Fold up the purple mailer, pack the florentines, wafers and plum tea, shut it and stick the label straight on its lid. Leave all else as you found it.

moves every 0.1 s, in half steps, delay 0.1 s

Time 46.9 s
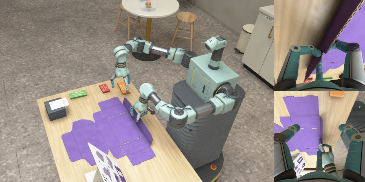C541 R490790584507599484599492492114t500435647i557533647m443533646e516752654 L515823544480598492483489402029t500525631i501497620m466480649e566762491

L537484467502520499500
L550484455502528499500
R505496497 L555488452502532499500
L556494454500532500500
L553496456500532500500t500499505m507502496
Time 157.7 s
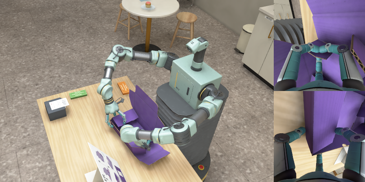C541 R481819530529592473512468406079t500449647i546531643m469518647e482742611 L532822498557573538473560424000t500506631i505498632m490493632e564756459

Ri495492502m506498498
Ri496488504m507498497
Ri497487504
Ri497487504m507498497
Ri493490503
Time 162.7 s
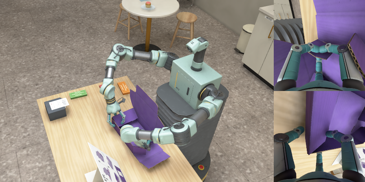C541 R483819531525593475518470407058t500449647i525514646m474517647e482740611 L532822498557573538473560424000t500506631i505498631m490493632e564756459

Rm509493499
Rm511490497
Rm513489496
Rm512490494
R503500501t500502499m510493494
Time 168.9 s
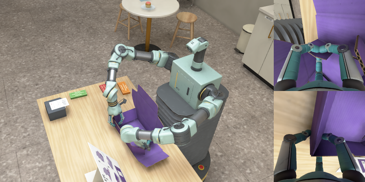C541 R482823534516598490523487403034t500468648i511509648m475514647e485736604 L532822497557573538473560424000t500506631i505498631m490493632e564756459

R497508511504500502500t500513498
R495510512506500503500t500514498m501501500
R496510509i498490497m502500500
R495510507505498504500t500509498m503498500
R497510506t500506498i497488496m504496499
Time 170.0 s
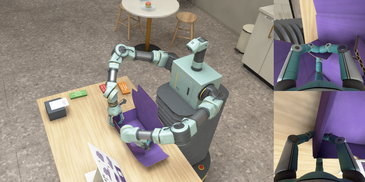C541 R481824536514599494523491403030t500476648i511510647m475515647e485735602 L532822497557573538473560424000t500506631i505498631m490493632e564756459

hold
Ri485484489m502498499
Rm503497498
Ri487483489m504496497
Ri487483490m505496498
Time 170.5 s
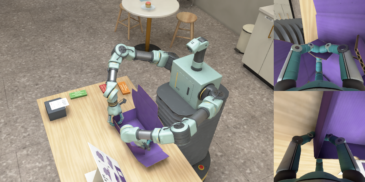C541 R481824537513599494524491403028t500479651i510512647m474514646e485735603 L532822498557573537473560424000t500506631i505498631m490493632e564756459

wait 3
Lt500491493i487507489m513510489
L502508499t500501500i499500500m501500500
Lt500502500i501500500m499500500
Lt500503500i502499500m497499500
Lt500503499i502498500m496499500
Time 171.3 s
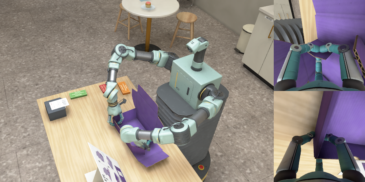C541 R481824537514599495524491403027t500479651i510511647m475514646e485735602 L532823497557573537473559424003t500509632i507497632m490492632e564757460

Lt500508500i508495500m493497500
Lt500509500i509494500
Lt500507501i509494501m497499501
Lt500504501i505496501
L503498501i501499501
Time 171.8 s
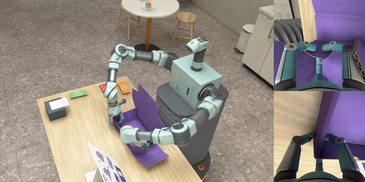C541 R481824537513599494524491403026t500479651i510511647m475514646e485735603 L532823497557573537473559424021t500518632i516491632m483490633e564757459

Lt500502500m500501500
L500496500t500501500
L499494498
L496492498
L496490498
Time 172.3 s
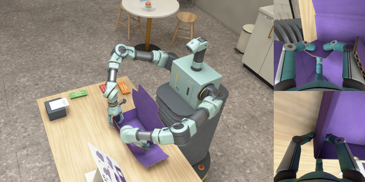C541 R481824537513599494524491403026t500479651i510510647m475514646e485735603 L532823497557573537473559424023t500520633i517491633m483490633e564757460

L494488497
L490482494t500499500
L483476491
L478466485
Rm501501500 L471458482
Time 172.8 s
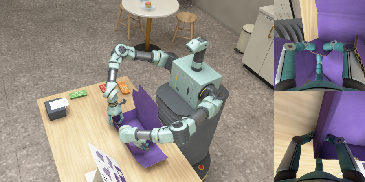C541 R481824536513599494523491403026t500479651i509510647m474513646e485735603 L530820496557573537474559424022t500519633i517491633m483490633e562754462

Rm502502501 L467442487504502507500
R501504502500500500500m504503501 L464418502509508520500
Ri489484491m506503501 L465402523515512530500
Rm508501500 L466404541519514537500
R502502499m509499498 L467420556520514539500
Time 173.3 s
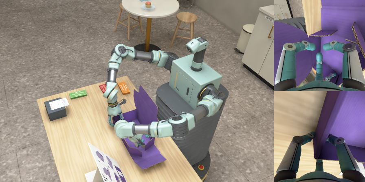C541 R481825537513599495523492403026t500481650i509511647m474516648e485735602 L522805495550577539463560429022t500519633i517491633m483490633e562744464

L470438568520514539500
L471452581520516539500
L474468591519514537500
Rm501497498 L475484600519514537500
Rm501495496 L477498604520514539500
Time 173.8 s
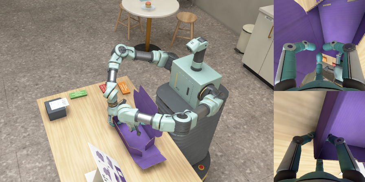C541 R481825537513599495523492403026t500481650i509510647m474516648e485735602 L513793514529583547437554444022t500519633i517491633m483490633e563743463

L479510607520514539500
Rm504494495 L480520609520514539500
Rm506495497 L482530609520514539500
Rm508497499 L481538608520514539500
L484548604520514539500
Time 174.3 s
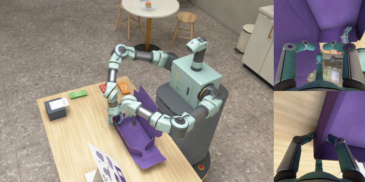C541 R481825536513599495523492403025t500480650i508510647m473512645e485735602 L508797535513582555419541458022t500519633i517491633m483490633e559753464

L485554599520514539500
L491548577517512534500
L496528546
Rm503504501
Rm504506502 L502500503
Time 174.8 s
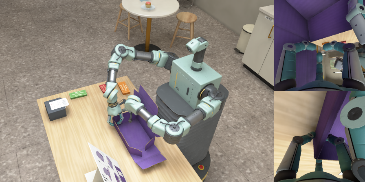C541 R481825536513599495523492403025t500480650i509510647m474512646e485735602 L505806552499577564408525469022t500519633i517491633m483490633e557765466

Rm506507502
Rm508504501
Rm509500499
Rm509495496
L505500497
hold
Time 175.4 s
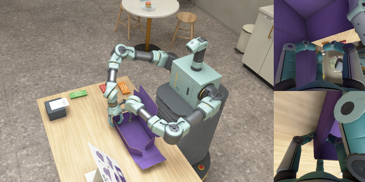C541 R481825536513599495523492403026t500480650i509510647m475518648e485735602 L505807552499577564408525469022t500519633i517491633m483490633e557765466

hold
L502498499
hold
hold
L504510495500508500500
L504520491500514500500
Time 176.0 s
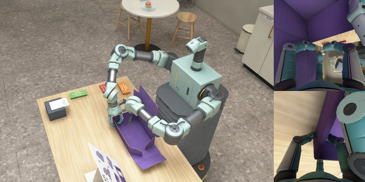C541 R481825536513599495523492403026t500480650i509510647m475518648e485735602 L505807552500577564408525470022t500519633i517491633m483490633e557765466

L504528491
L503524494
L503520498500502500500
L504520500
L504522500
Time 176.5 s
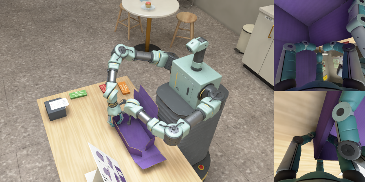C541 R481825537513599495523492403025t500481650i508508646m475518648e485735602 L505811550502577564406523475021t500517631i517491633m483490633e557767466

L506524499
hold
Rm500492497 Lt500504503
Rt500511496i493493494m500488496 L506508503t500505504
Ri492492493m500485495 L506496503
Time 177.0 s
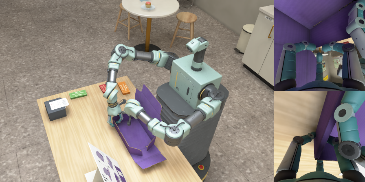C541 R481825537513599495523492403019t500482650i504503643m473513646e485736602 L505812550501577564405522475020t500517631i517491633m483490633e557767466

Rm503488496 L505482504t500506504
Ri492491492m507495498 L504470502
Ri492490492m510504501 L502470503
Lt500498499
Rm504511502 Lt500497498
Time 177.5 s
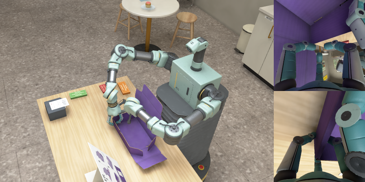C541 R481825536513599495523492403017t500483650i504504643m473509646e485735602 L506808550503577564406525475024t500522635i517491633m483490633e557765466

Rm506515501
Rm506515500
Rm508511499 L503498501499500503500t500496500i496502500m504502500
Rm507501498 L500500500497502506500t500495500i495503500m505503500
Rm505490497 L495504499494506513500t500495500
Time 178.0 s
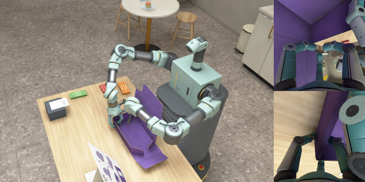C541 R481825536513599495523492403021t500483650i504504643m477525648e485735602 L506808550503577564406524475016t500516633i514492633m486492633e557765466

L492506498491508517500t500495500i495503500m505503500
L490508499492508518500t500496500i495503500m505503500
L490506499492508518500t500496500i495503500m505503500
L492508498492506518500t500495499i495503499m505503499
L495510499494504513500t500495499i495503499m505503499
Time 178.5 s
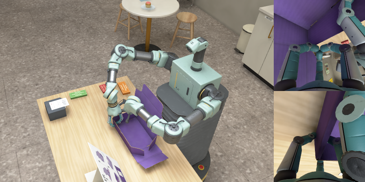C541 R481825536513599495523492403019t500483650i504504643m476519647e485735602 L503810550496581559403510480001t500510633i507496633m492496633e556763467

L500516500t500495500
L502518499t500499500i498501499m502501499
R503500501 L503520501t500497498i495502497m505502497
L502518499i495503496
R501502502 L503522498500500500500t500491494i486508489m514508489
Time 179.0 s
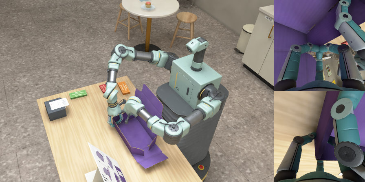C541 R481825536513599495523492403019t500483650i503504643m475519647e485736602 L502812550494581558402506481000t500507632i506496633m494496634e557765467

L503526498t500484488i478513479m521513478
R501504502 L503530498499500498500t500484487i477514477m522513477
Lt500485489i479512480m521512480
L505528497t500484488i479513479m521512479
Li478513479m522513479
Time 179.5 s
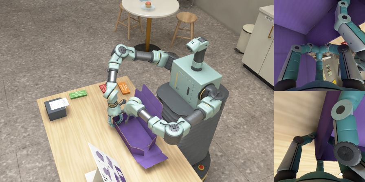C541 R481825536513599494523492403019t500484649i503504643m476519647e485736602 L502813549493581558402505481000t500506631i505497632m495497632e557765466

Li478513478m522513478
Lt500483487i477513477m523513477
Li477514476m523514476
L504526500t500482486i476514475
L503524501m524514475
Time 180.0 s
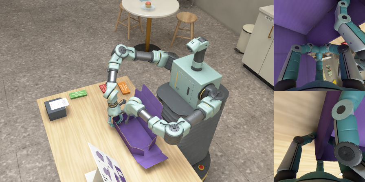C541 R481825536513599495523492403019t500484649i504504643m476519647e485736602 L502813549493581558402505481000t500506631i505497632m495497632e557765466

L502524503t500482485i476514474m524514474
L501524506
L501524509
L499524510
L499526510
L501528509
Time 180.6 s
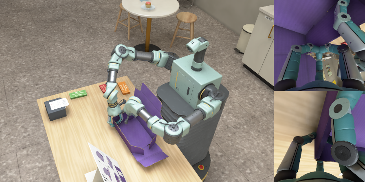C541 R481825537513599495523492403019t500483649i504504643m476518646e485736602 L502813550493581558402505481000t500506631i505497632m495497632e556765467

L501530506
hold
hold
hold
hold
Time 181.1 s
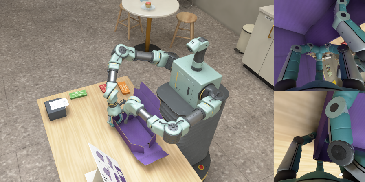C541 R481825537513599495523492403018t500483650i503504643m476518646e485736602 L501813551493581558402505481000t500506631i505497631m495497632e556765468

hold
L504528500
L507524496
L508522493
L508518493
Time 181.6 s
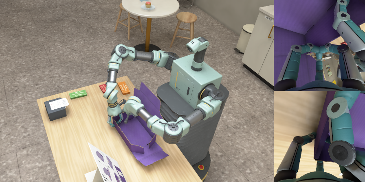C541 R481825537513599495523492403018t500483649i503504643m476518646e485736602 L502813550493581558402505481000t500506631i505497631m495497632e556765467

L507514496
L506508499
L504498500
L504490500
L504476500
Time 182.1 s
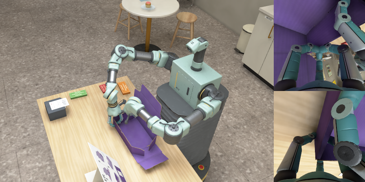C541 R481826536513599495523492403018t500484649i504504643m477518646e485736602 L502813550494582558402506481000t500506631i505497632m495497632e556765467

L506466499
L503470498
hold
R503500501
L503498501t500484486i477513476m522513476
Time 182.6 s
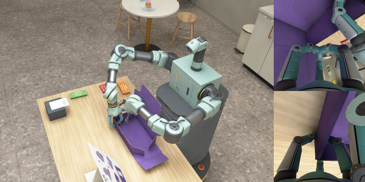C541 R481826536513599495523492403018t500483649i504504643m477518646e485736602 L502809549494581558402507481000t500506631i505497632m495497632e557762466

Lt500487490i482511483m518511483
Rt500494499i507504502m490506500 Lt500491493i486509488m513509488
Rt500485499i509505499m484509501 Lt500495496i492506493m508506493
Rt500486499i509505500m483510502 Lt500500499i497503497m502503497
Rt500483499i510505500m484509499 Lt500501500i499502499m501502499
Rt500480499i515508504m490503499 Lm501502498
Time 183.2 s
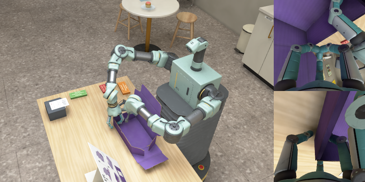C541 R481826537513599495523491403048t500468648i513509643m460528648e485736602 L503809549494581558402507481000t500508632i506497632m493497633e557762466

Rt500479499i517508504m495500499
Rt500485499i517509504m499498500
Rt500493499i516508502m500498500
Ri515508500
Ri513507499
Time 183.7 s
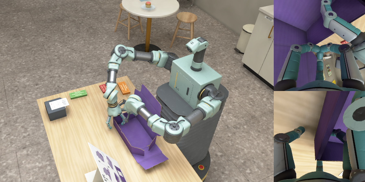C541 R481826536513599494523491403082t500447647i536521648m455527647e485736602 L503809549494581558402507481000t500509632i506498632m493498633e557762466

Ri509505499
Rt500501500
hold
hold
L508486482t500501500i501500499m500501499
R503496501 L515474461500498500500t500512504i512493504m489494504
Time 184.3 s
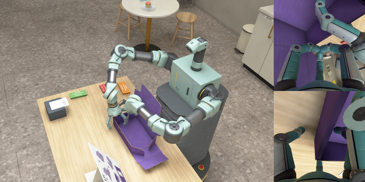C541 R481826536513599494523491403089t500448647i545526647m455527646e485736602 L503808549494581558402507481000t500509632i507497632m493498633e557762466

R501484502 L522460441495486496500t500523506i524486506m477487506
R502468503 L529456435492472493500t500524506i526485506m475485506
R502438503 L530456432487460489500t500522503
R502414503 L531462434486458487500t500510501i509494501
R503398501 L528468436486456487500
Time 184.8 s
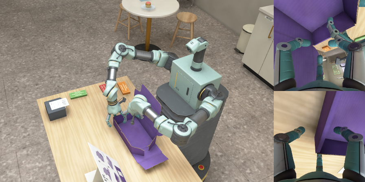C541 R481818537513599494523491403089t500448647i545526647m455527646e486731604 L508800535488585551408510461060t500539639i533482639m467483639e567754457

R503400501500498500500e521448504 L526474437486458487500t500499500i500499500m499499500
R510426497500484500500e518462494 L527482438486456487500m500499500
R517456493498468501500e513478486 L525488439486458487500
R524482489498456501500 L523492440486458487500
R525490488497452502500 L522496441484458488500i499500500m501500500
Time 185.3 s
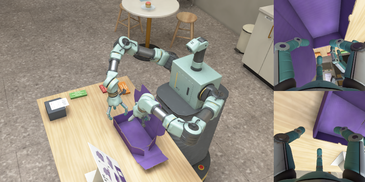C541 R483803536514599496537491408089t500448647i545526647m455527646e490723604 L513797521482591537427512433060t500538639i534481639m467482639e576746452

R527494487498452504500 L522500441484456488500
R528494488498452504500 L522502446484456488500
R531496489498452504500 L521506444486456487500
R531500489497452502500 L520508447486458487500
R532504488497452502500 L520512447486458487500
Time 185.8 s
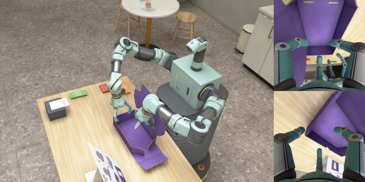C541 R489803533512599499571490430089t500448647i545526647m455527646e491722601 L518799507481596519456509411059t500538639i533481639m467482639e581741450

R531506486497452502500 L518512448486458487500
R532506488498452504500 L518516448486456487500
R532508488498452504500 L518516448486456487500
R531510489498452504500 L520516447484456488500
R531512489497452502500 L521514449484458488500
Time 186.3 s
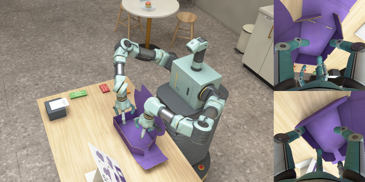C541 R495805530510599501590491456089t500448647i545526647m455527646e492723597 L521802496486599505485503401059t500538639i533481639m467482639e584739449

R531514489497452502500 L521516449484458488500
R529516490497452502500 L521516449486458487500
R527516491498452504500 L521514449486456487500
R527518491498452504500 L522512446486456487500
R526518492498452504500 L525510447484456488500
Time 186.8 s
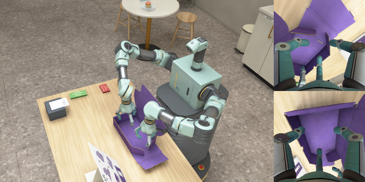C541 R501809528508600502599492491089t500448647i545526647m455527646e492724592 L526806483496600492517492402059t500538639i533481639m467482639e586737448

R524520493497452502500 L526508446484458488500
R522522494497452502500 L527504447484458488500
R520522495497452502500 L527500450487460489500
R519522496497452502500 L519498466491470492500
R514522496498452504500
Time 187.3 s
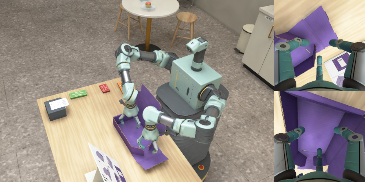C541 R505814526505600503596494528089t500448647i545526647m455527646e492727589 L532807472508598482544480413059t500538639i533481639m467482639e587736448

R512524497498452504500 L503498498
R509526499498452504500
R505526501497452502500
R502526503497452502500
R498526504495452503500
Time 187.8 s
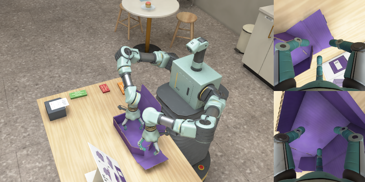C541 R507820525502600502580497560089t500448647i545526647m455527646e492730586 L532807471510598482546479414059t500538639i533481639m467482639e587736448

R494526506497452502500
R490524506498452504500
R488524507498454504500
R490526506497468502500
R496528505
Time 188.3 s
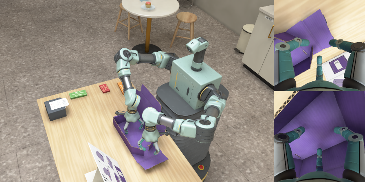C541 R504826526500600500554500584089t500448647i545526647m455527646e491733586 L532807471510598482546479414059t500538639i533481639m467482639e587736448

R499528503e498518492
R501524502 Le496494505
R501518502
Rm500499501
Ri499499502m499498502
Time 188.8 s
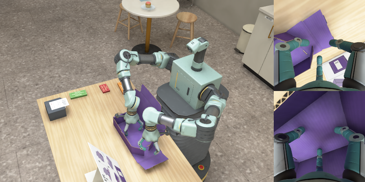C541 R504828526500600500553500585089t500448647i546527646m455527646e491734585 L533807471509598482546479414059t500538639i533481639m467482639e587735449

Rt500499500i499498502m499497502
Ri499498503m499496503
Ri499497503
R502518503m498495502
L499498503
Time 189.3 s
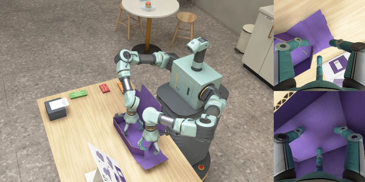C541 R505828526500600501553499585088t500447647i545525648m455526648e491734585 L532807471510598482546479414059t500538639i533481639m467482639e587735449

L498498504
hold
hold
hold
L498522501
R499520503497500502500 L496544505500502500500
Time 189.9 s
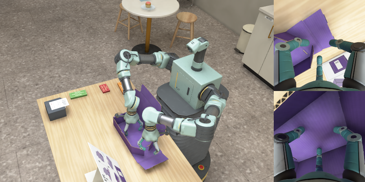C541 R505828526500600501553499585088t500447647i545525648m455525648e491734585 L532809472510598482546479414059t500538639i533481639m467482639e586735449

L490554519
L480542537
L472522555
L467506563
L466498566
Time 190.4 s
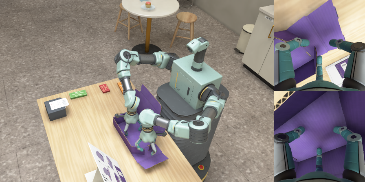C541 R504828526500600501553499585088t500447647i545525648m455525648e491734585 L528816479510598482545479413059t500538639i533481639m467482639e578741452

L467496563m500499500
L478496545
L489492525
L499464503m500498500
L506434490503500501500t500500501i500499501
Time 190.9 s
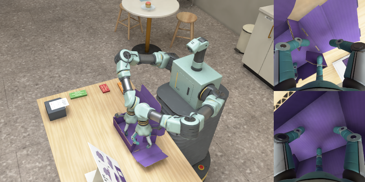C541 R504828526500600501553499585088t500447647i545525648m455525648e491734585 L524814487510598482545479413058t500538639i533481639m468482639e572740456

R501520502 L514418471510500506500
L523422456519500510500
L530436444527500515500
L530448444529500514500i500500499
L523468459522500510500
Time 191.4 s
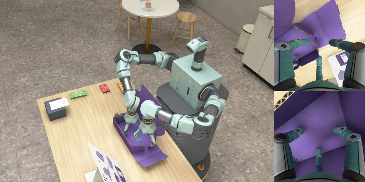C541 R505828526500600501553499585088t500447647i545525648m455525648e491734585 L529798478501600497546497411059t500538640i533481639m468481639e588735448

L510484481
hold
hold
hold
L512516484513500506500t500502503i503498505m496498505
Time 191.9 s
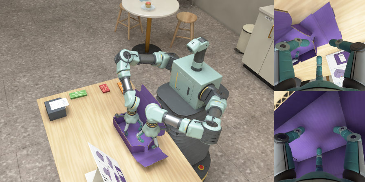C541 R505828526500600501553499585088t500447647i545525648m455525648e491734585 L529797477500600500546501411059t500538640i533481639m468481639e592736446

L525532467526500513500t500505506i505498507m495498507
L535546448536498518500
L533548442539500519500
L528548440540500521500
L524548445540500521500
